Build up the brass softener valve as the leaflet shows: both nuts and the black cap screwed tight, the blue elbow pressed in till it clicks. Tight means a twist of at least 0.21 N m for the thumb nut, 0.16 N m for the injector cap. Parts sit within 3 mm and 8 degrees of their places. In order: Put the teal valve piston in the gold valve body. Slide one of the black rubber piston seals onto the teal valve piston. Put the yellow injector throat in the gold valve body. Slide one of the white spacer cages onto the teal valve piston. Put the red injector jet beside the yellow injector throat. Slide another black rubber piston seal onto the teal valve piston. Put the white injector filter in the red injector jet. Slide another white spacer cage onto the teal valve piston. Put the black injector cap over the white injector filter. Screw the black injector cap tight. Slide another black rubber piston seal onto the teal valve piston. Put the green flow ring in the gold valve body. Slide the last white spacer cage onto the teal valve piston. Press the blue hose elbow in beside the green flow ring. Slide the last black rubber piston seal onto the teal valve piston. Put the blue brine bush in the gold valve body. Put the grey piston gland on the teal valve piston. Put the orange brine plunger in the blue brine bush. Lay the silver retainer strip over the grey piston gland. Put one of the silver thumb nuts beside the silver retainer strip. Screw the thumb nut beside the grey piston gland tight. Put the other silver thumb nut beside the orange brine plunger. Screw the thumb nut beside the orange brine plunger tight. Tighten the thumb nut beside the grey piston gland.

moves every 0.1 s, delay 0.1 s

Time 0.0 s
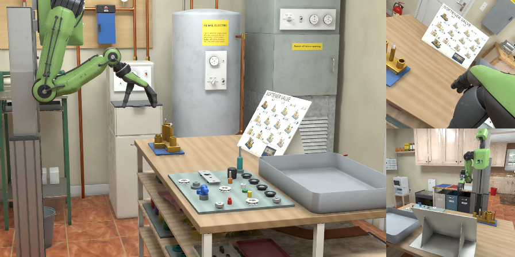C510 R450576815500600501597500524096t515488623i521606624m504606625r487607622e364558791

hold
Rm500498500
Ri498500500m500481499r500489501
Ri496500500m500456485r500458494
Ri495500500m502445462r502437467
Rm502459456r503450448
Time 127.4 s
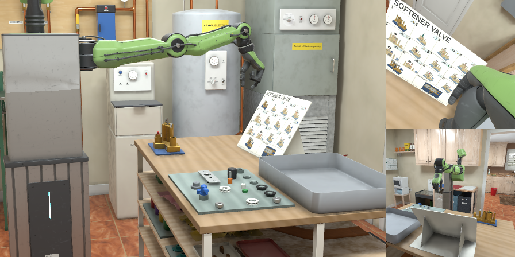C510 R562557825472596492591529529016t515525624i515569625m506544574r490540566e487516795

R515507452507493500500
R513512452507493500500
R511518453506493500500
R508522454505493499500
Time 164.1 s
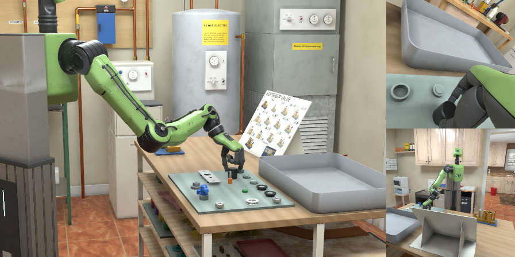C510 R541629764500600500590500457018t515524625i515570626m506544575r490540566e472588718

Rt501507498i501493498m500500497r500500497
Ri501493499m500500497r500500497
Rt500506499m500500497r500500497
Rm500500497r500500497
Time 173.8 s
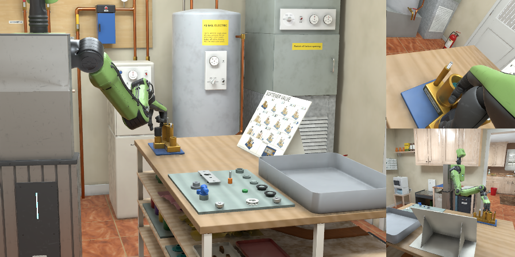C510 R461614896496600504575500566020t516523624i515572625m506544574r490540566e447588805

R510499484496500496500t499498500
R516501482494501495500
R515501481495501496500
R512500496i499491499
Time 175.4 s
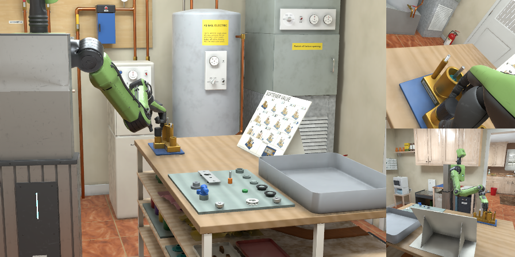C510 R463614890500600500574500567024t515522624i516579626m506544574r490540566e450588802

R510499514500500500500i500492499
R506500520502500501500i501497500
R500501516502500502500i500502501
R492501513504500503500i500505501
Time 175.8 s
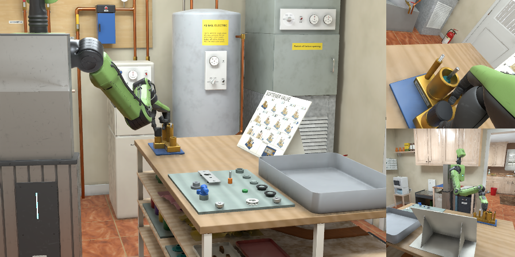C510 R467614893501600499575500566024t512517624i515569625m506543574r490540566e450585806

R485501511505500504500t505506500
R481501502504500503500t505508500
R483501491502500502500t502504500
R496500484499500499500t500501500
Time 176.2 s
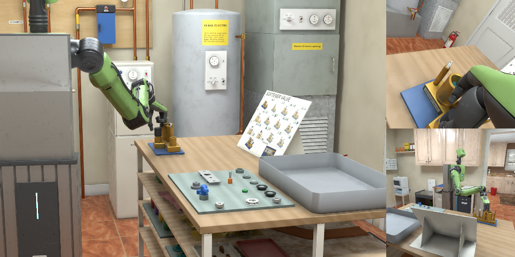C510 R461614895496600504575500566021t516522624i515572625m506544574r490540566e447588804

R510499484496500496500t499499500
R515500483494500495500
R514501482495501496500i498493499
R512500496i499491499
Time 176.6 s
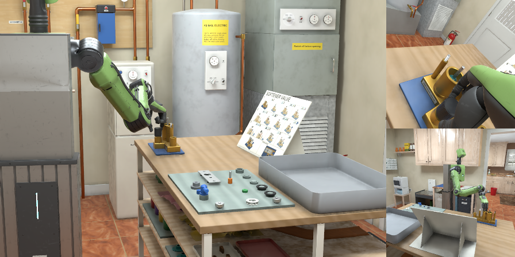C510 R463614890500600500574500567024t515522624i516579626m506544574r490540566e450588802

R510499514500500500500i500492499
R505499521501500501500i500498500
R500501516502500502500i500502500
R493500513504500503500i499505501
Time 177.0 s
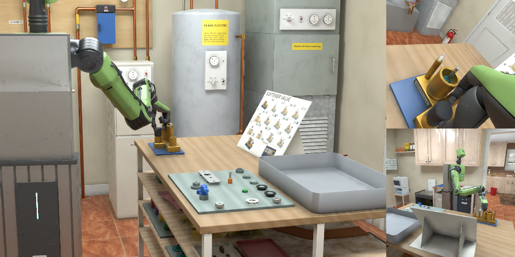C510 R467614893501600499575500566024t512517625i515569625m506543574r490540566e450585806

R486500511505500504500t505506499i500502500
R481501502504500503500t505508499i500503500
R482501491502500502500
R495501485499500499500t500501500
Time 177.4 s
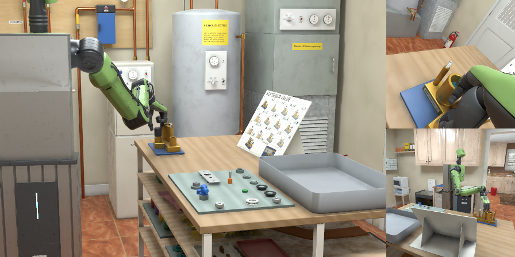C510 R461614895496600504575500566021t516522624i515572625m506544574r490540566e447588804

R510499484496500497500t499499501
R516500482494500495500
R514501482494500496500i499493500
R512500496497501498500i499491500
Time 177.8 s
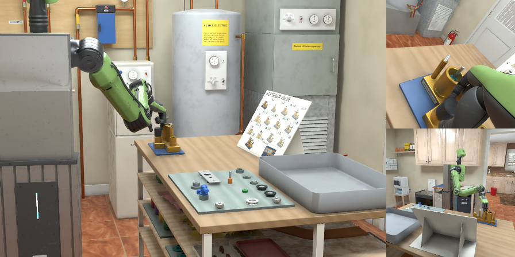C510 R463614890500600500575500567025t515522625i515579626m506544574r490540566e450588802

R510499514500501500500i500492500
R506500520502500501500i500498500
R500501516502500502500i500502500
R492500514504500503500i500505500
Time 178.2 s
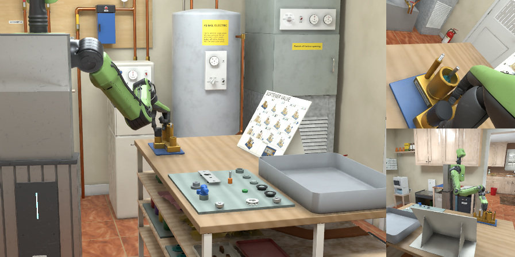C510 R467614892501600499575500566021t513519625i515567625m506543574r490540566e450586805

R487500511504500504500
R493500501502500501500t505508499
R502501489498500498500i500504500
R505501488t501501499
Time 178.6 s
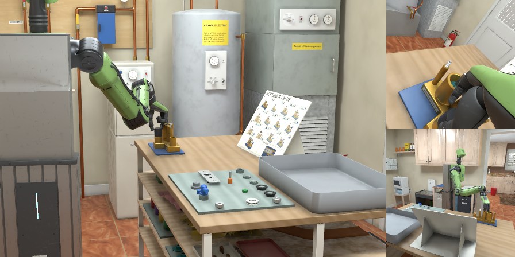C510 R464614895498600502575500566021t516522624i515572625m506544574r490540566e449586805

R503500494499500499500t499499500i499500500
Rt498499500i500499500
R500500500
R499500501
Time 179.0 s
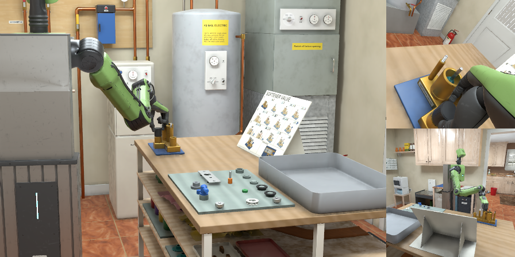C510 R465614892500600500575500566022t516521624i515573625m506544574r490540566e450587804

R496500504502500501500
R491500508503500502500
R486500503503500503500
R485499496502500502500
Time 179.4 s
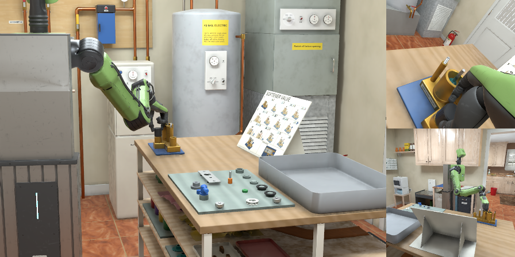C510 R463614894498600503575500566022t515521624i515573625m506544574r490540566e448587805

R496500490499500499500
R510500487496500497500
R515501483495500496500i499497500
R514501482495500496500i498493499
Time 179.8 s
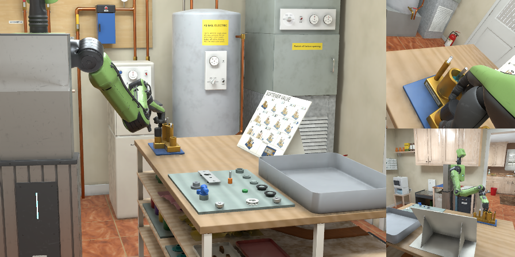C510 R463614891500600501575500566025t515521624i516579626m506544574r490540566e450588802

R512500496i499491499
R509499514500500500500i500492499
R505500520501500501500i500498500
R499500515502500502500i500503500
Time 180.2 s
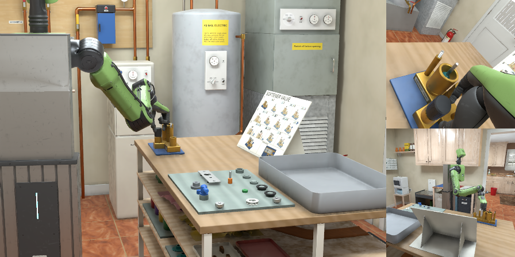C510 R467614891502600499575500566019t515521624i515568625m506543574r490540566e450586805

R492500513504500503500t502502500i500505501
R486500511505500504500t504506500
R482500502504500503500t505507500
R483501491502500502500t502504500i500502500
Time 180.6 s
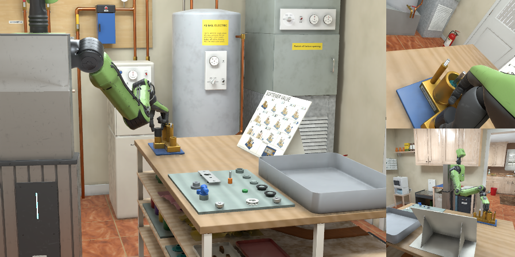C510 R463614896497600504575500566022t515521624i515571625m506543574r490540566e448587806

R496501485499500499500t500501500
R510499484496500497500t499499500
R515500482494501496500
R514501482495501496500i499493499
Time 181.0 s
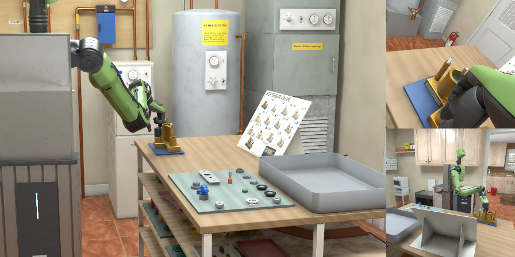C510 R462614891499600501575500567024t515522624i516579626m506544574r490540566e450588802

R512500496i499490499
R510499514500500500500i500492499
R505499520501500501500i500498500
R499501515502500502500i500503501
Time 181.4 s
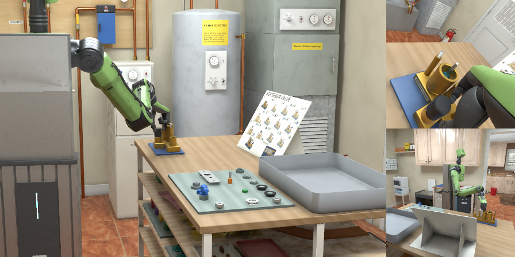C510 R467614890502600499575500566019t515522624i515569625m506543574r490540566e451587803

R492500513504500503500i500505501
R486500511505500504500t504505500
R482501502504500503500t505507500i500502500
R483501491t502504500i500502500
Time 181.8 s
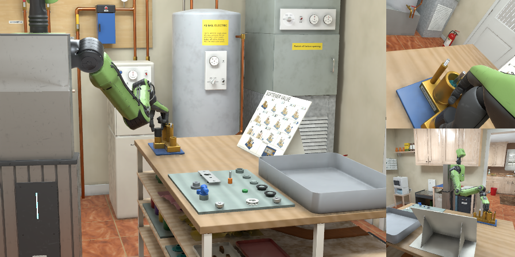C510 R463614896497600504575500566022t515520625i515571625m506544574r490540566e448587806

R496501485499500499500t500501500
R510499484496500497500t499499500
R515501482494500495500i499499500
R514501482495500496500i498493499
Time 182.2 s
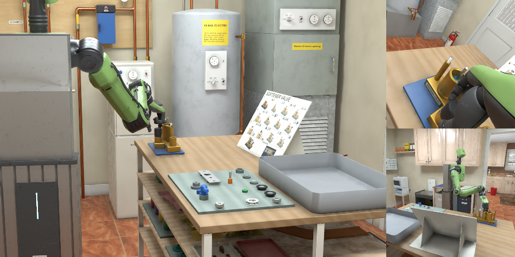C510 R462614892499600502575499566024t516522625i516578626m506544574r490540566e449588803

R512500496i499491499
R510499514i500492499
R505500520501500501500i500498500
R499501516502500502500i500503501
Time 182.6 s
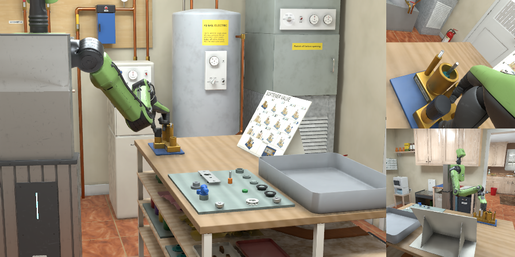C510 R467614891502600498575500566019t515521625i515567624m506543574r490540566e450586804

R492500513504500503500i500506501
R486500511505500504500i500503500
R482500502504500503500t505507499
R483501491502500502500t502504499
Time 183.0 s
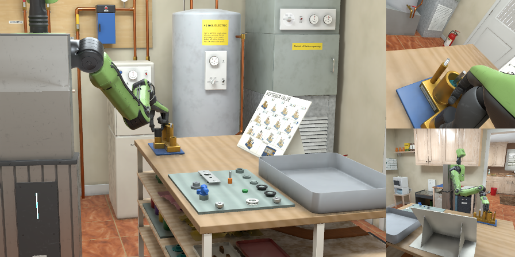C510 R463614896497600504575500566022t514520625i515572625m506544574r490540566e448587805

R496501485499500499500t500501500
R510499485496500497500t499499500
R515500482494501496500i499498500
R514501482495501496500i499493499
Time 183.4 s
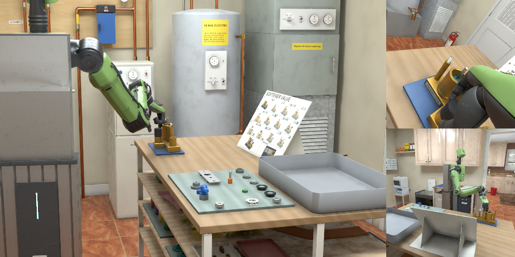C510 R462615892499600502575499567024t515522624i516578626m506544574r490540566e449588803

R512500496i500491499
R509499514500500500500i500492499
R505499520501500501500i500498500
R500501515502500502500i500503501
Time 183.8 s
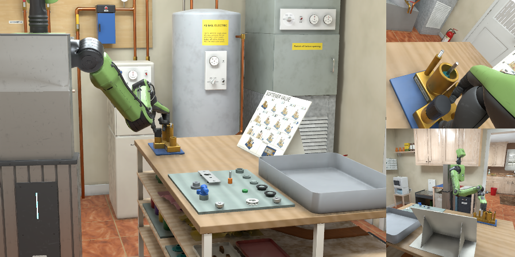C510 R467615891501600499575500566019t515521624i515567624m506543574r490540566e450586804

R492500513504500503500i499506501
R486500512505500504500t504505500
R482501502504500503500t505507500i500502500
R482501491502500502500t502504500i500503500
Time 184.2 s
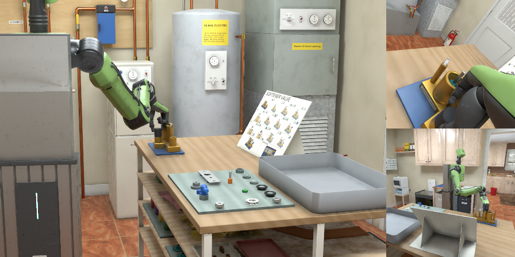C510 R464615895498600503575500566023t514519624i515570625m506544574r490540566e448586806

R495501485499500499500t500501500i500501500
R510499485496500496500t499499500
R516500482494500495500i499498500
R514501481494501496500i499493499
